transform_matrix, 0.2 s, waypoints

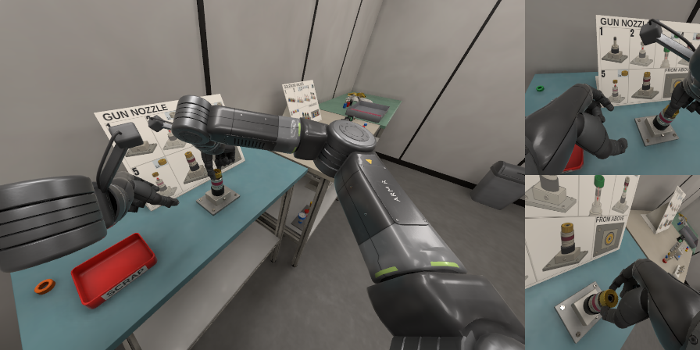R 591 -159 118, 1 0 -100, 76 -65 0, 16, tips 15 24 125, 15 68 126, 6 43 74, -10 40 66, -21 39 60. L 499 -13 157, 30 -60 -74, -89 -45 0, 35, tips 15 -12 124, 15 -81 125, 6 -44 74, -10 -41 66, -22 -39 59. Base. Camera 152 -45 438, 68 -44 -59, -49 -87 8
right matrix: 0.648 0.761 0.005 0.591 0.761 -0.648 0.000 -0.159 0.004 0.004 -1.000 0.118; gripper: 0.016; thumb: 0.015 0.024 0.125; index: 0.015 0.068 0.126; middle: 0.006 0.043 0.074; ring: -0.010 0.040 0.066; little: -0.021 0.039 0.060
left matrix: 0.337 -0.891 0.305 0.499 -0.660 -0.455 -0.598 -0.013 0.671 0.000 -0.741 0.157; gripper: 0.035; thumb: 0.015 -0.012 0.124; index: 0.015 -0.081 0.125; middle: 0.006 -0.044 0.074; ring: -0.010 -0.041 0.066; little: -0.022 -0.039 0.059
base: 0.000 0.000 0.000

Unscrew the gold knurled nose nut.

right matrix: 0.656 0.754 0.000 0.590 0.754 -0.656 -0.001 -0.160 -0.001 0.001 -1.000 0.119; index: 0.015 0.063 0.126; little: -0.021 0.040 0.059
left matrix: 0.337 -0.891 0.305 0.498 -0.661 -0.454 -0.598 -0.013 0.671 0.000 -0.742 0.157; index: 0.016 -0.081 0.125; ring: -0.010 -0.040 0.066; little: -0.021 -0.039 0.059
